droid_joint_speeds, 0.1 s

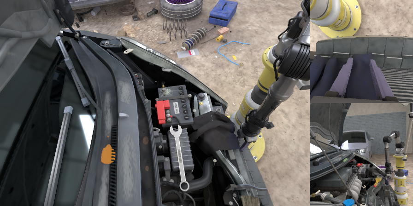R joints -52 40 59 88 2 -6 50, 181 229 573, 0 0 -100, 0 100 0, 40. Camera 528 547 1458, 5 -57 -82, -99 8 -11

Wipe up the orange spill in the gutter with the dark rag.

[0.03, 0.22, 0.02, -0.18, -0.01, -0.06, -0.02, 0.49]
